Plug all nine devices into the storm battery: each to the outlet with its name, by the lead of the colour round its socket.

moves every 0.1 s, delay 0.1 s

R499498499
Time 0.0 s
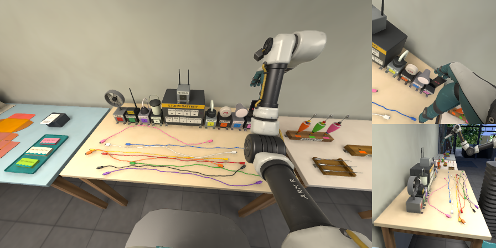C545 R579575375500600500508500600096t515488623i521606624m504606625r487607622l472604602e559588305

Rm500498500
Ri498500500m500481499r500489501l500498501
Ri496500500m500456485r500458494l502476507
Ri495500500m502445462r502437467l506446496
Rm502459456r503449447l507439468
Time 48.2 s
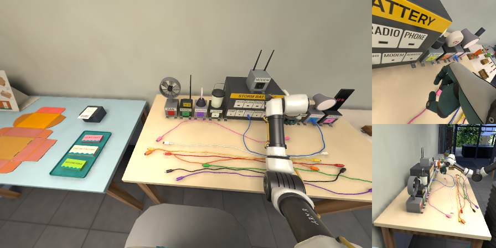C548 R622627360502600496579501561008t518530607i518564608m507543574r490540566l478539560e575612279

R520500491491484491500
R519501491491483490500
R519500491492483490500
R519500491493483489500
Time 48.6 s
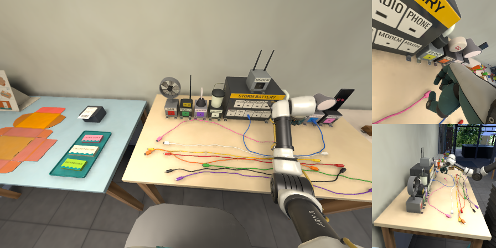C548 R631628357516598486564501577008t518530607i518564608m507543574r490540566l478539560e579611277

R519500491493484489500
R519500490494484488500
R520501490494483488500
R520501489495483488500
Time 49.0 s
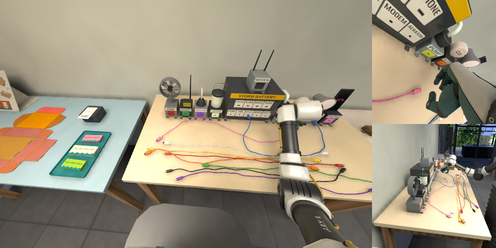C548 R639629353534592482545500589008t518530607i518564608m507543574r490540566l478539560e583612273

R521501489496484488500
R521501489497484488500
R523501488497483487500
R524502487498483487500
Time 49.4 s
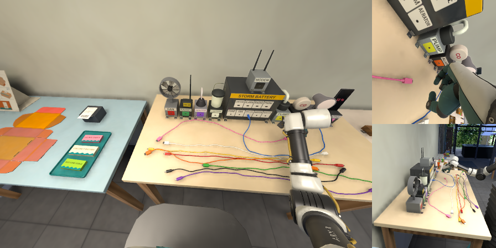C548 R648629350552585487525500597008t518530607i518564608m507543574r490540566l478539560e589613265

R527502486499483487500
R529502485499484487500
R532502484500484487500
R532502484500486489500
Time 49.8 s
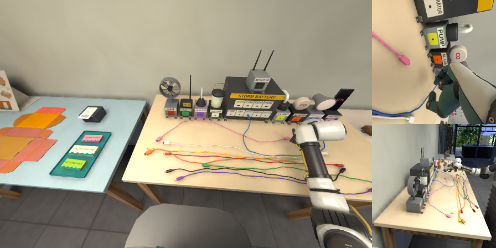C548 R660631345567574498503500600008t518530607i518564608m507543574r490540566l478539560e597612252

R522500489501491493500
hold
R499498499
R498498499500500500500
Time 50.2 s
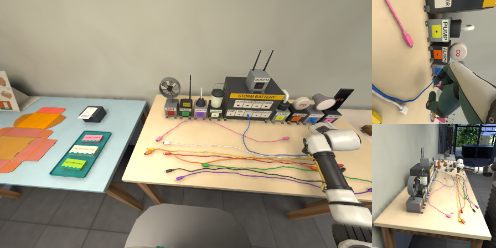C547 R667631342573568506492500600008t518530607i518564608m507543574r490540566l478539560e604608244

hold
hold
B497498500
R499498500 B490494500
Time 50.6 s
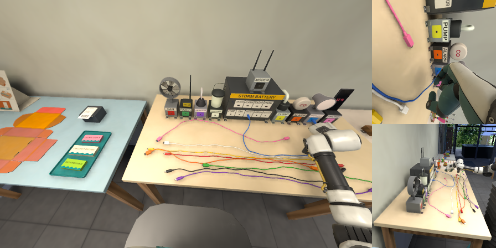C548 R668631342573568506492500600008t518530607i518564608m507543574r490540566l478539560e604608243

B480488500
B473484500
B472483500
B477486500
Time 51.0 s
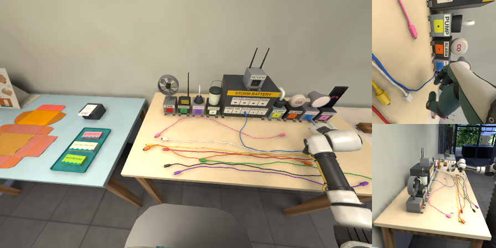C548 R668631341573568506492500600008t518530607i518564608m507543574r490540566l478539560e604608243

B486491500
hold
hold
hold
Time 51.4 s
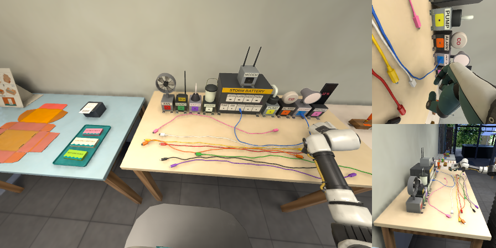C547 R667631343573568506492499600008t518530607i518564608m507543574r490540566l478539560e603608245

hold
hold
hold
hold
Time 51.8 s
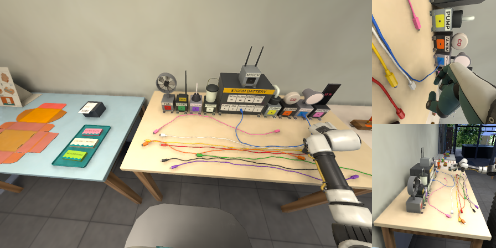C548 R668631342573568506492500600008t518530607i518564608m507543574r490540566l478539560e604608243

hold
R499500500
R500512500
R501525500
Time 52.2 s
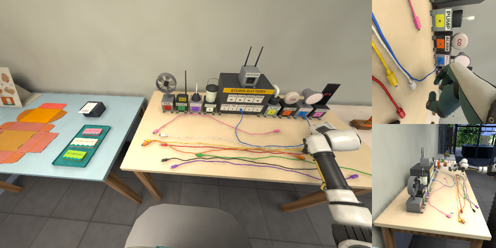C548 R668632342573568506492500600008t518530607i518564608m507543574r490540566l478539560e604608243

R501533500
R500531500
R500524500
R499517500
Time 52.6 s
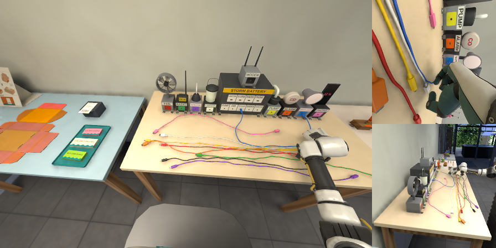C548 R668644343573568506492500600008t518530607i518564608m507543574r490540566l478539560e600612245

R499509499
hold
Ri500501500
Rt500505500i501495500
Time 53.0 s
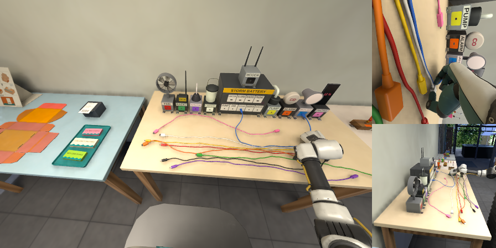C547 R669647343573568506492499600008t518530607i518564608m507543574r490540566l478539560e598614246

R499500499499500500500
hold
R499501498i500500499
Rt500499499i500496498
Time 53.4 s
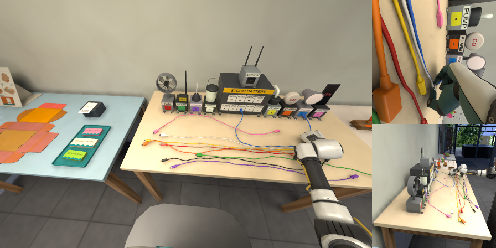C548 R669647343573568506492500600003t518534607i518562609m507543574r490540566l478539560e598614246

Rt501504496i502491496m500500498r500500498l501500498
Rt501509494i502487494m500500497r500500497
Rt501511494i502487493m500500497l501500497
Rm500500497r500500497
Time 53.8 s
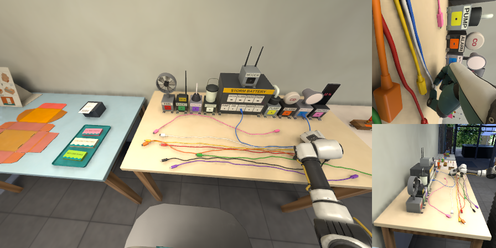C548 R669647343573568506492500600002t518535605i518560607m507543572r490540564l479539558e598614246

Rm500500497r500500497l501500497
Ri503487493m500500497
Rt501511494m500500497r500500497l500500498
Rm500500497l500500498
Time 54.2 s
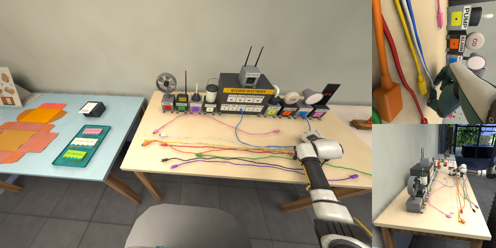C548 R669647343573568506492500600002t518535605i519560607m507544568r490540561l479540555e598614246

hold
R497499498t501513493i501484491m500500497r500501498l500501498
R494486499499499500500t502517490i502481488
R489472501500497500500t502518490i502480488m500501498r500501498l500501498
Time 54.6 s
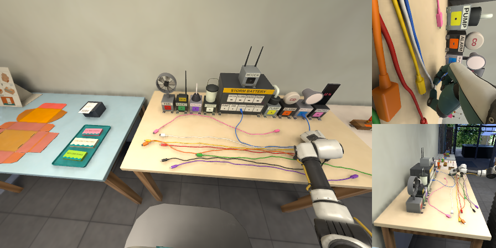C548 R668647343573568506492500600001t518535605i519560608m507544565r490541558l478540553e598614246

R473467508500493500500t502519489r500501499l500501499
R456477513500490500500t502519488i504480487m500501499l500501499
R443488517500487500500r500501499
R442493518500486500500r499501499
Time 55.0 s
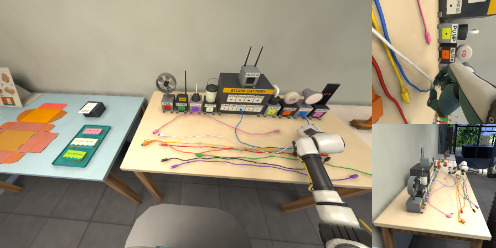C547 R657638347572568513482500598002t518535606i519560608m507545563r490542557l478541551e599613244

R442495518500484500500r499501499
R443495518500483500500
R443496517500481501500
R443496518500480501500
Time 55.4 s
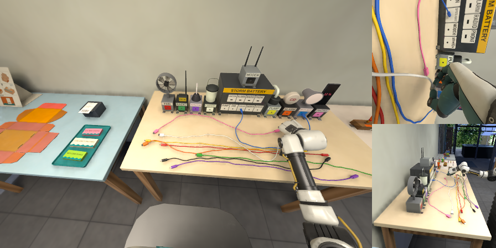C548 R635636354568568528462500592002t518535606i519560608m507545563r490542556l478542551e593619245

R443496518500479500500
R443496518500479500500
R444495517500479500500
R444495517500479501500
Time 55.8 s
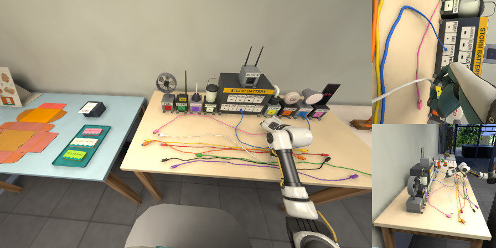C548 R613635362558568545438501579002t518535606i519560608m507545563r489542556l478542551e585623249

R444496518500478501500
R444495518500478501500
R444496518500479500500
R444496518500479500500
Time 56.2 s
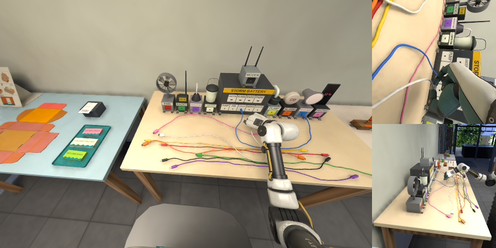C548 R592634370543568560419500558002t518535606i519560608m507545563r489542556l478542551e576626256

R444495519500480500500
R444495519500481500500
R443496519500482501500
R443496518500482501500
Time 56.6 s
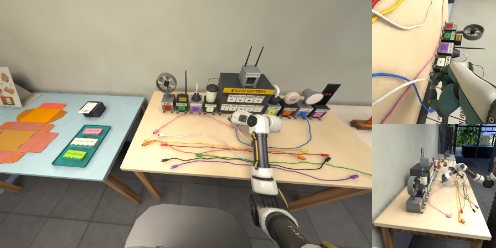C548 R570633378526568569406501535002t518535606i519560608m507545563r489542556l478542551e564626266

R444495518500484500500
R444495519500486500500
R447496518500488500500
R453496515500490500500
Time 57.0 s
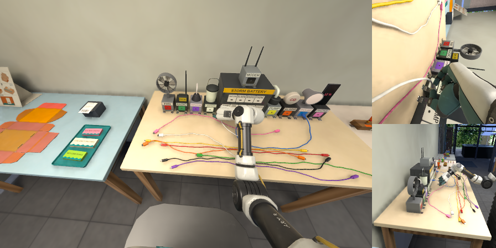C548 R548632386511568572401500515002t518535606i519560608m507545563r489542556l478542551e551622276

R471497509
hold
hold
hold
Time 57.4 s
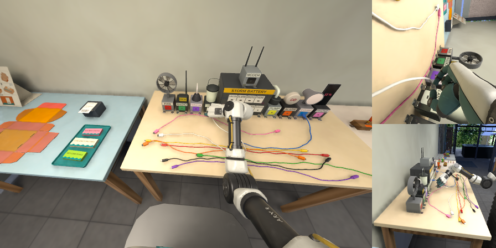C548 R538632389507568573400500508002t518535606i519560608m507545563r489542556l478542551e543619281

hold
hold
R499499499
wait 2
R499507508500499502500
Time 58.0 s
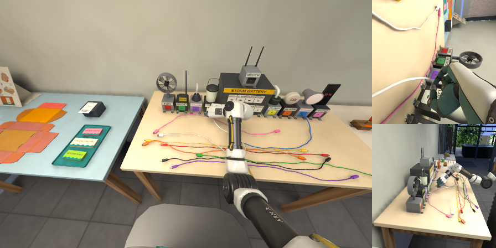C548 R539632389507568573400500509002t518535606i519560608m507545563r489542556l478542551e543619281

R498515517500499504500
R498519523500499505500
R497516523500499505500
R498509520
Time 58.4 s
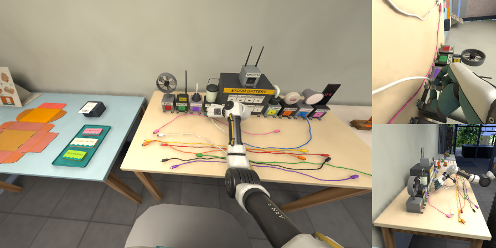C548 R538638396502569573400495507002t518535606i519560608m507545563r489542556l478542551e545616284

R499503516
R500499509
hold
hold
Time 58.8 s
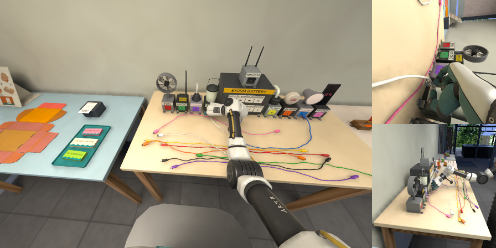C548 R538640402500568573400493507002t518535606i519560608m507545563r489542556l478542551e547610289

hold
R499498499
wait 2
R499497501
R499497503501500501500
R499497504
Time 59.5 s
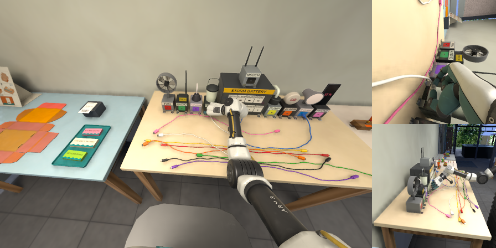C548 R538640402501568573400493507002t518535606i519560608m507545563r489542556l478542551e547610290

R499498504
R499497504
R499498503
hold
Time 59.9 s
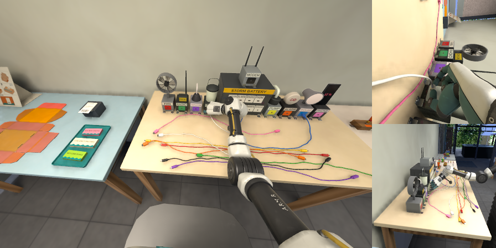C548 R538640404500568573401493507002t518535606i519560608m507545563r489542556l478542551e547608291

R499498502
hold
hold
hold
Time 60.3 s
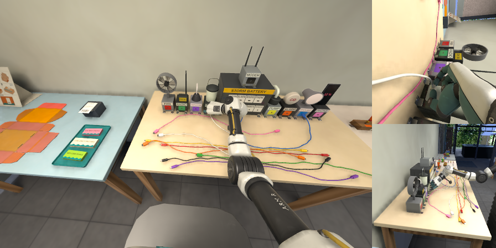C548 R538640404500568573401493507002t518535606i519560608m507545563r489542556l478542551e547608292

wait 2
R499498502
R499498503
R500497504
R500498505
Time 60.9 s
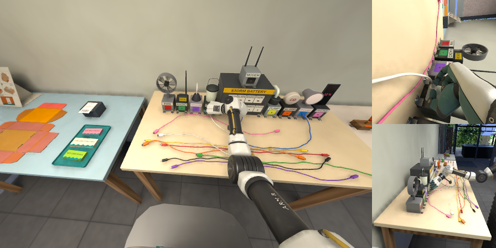C548 R538640405500568573401493507002t518535606i519560608m507545563r489542556l478542551e547607293

R500498506
R500498506
R500498504
hold
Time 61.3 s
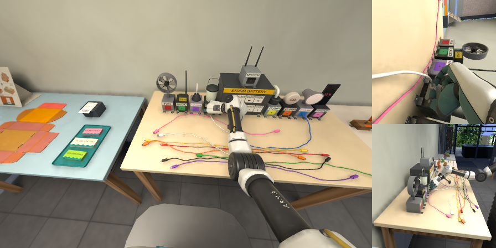C548 R538640406500568573401492507002t519535606i519560608m507545563r489542556l478542551e548605294

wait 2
R499498501t501515492i503485491
Rt500505497i501494497
Rt501499500i501501500
Rt500496501i500503500
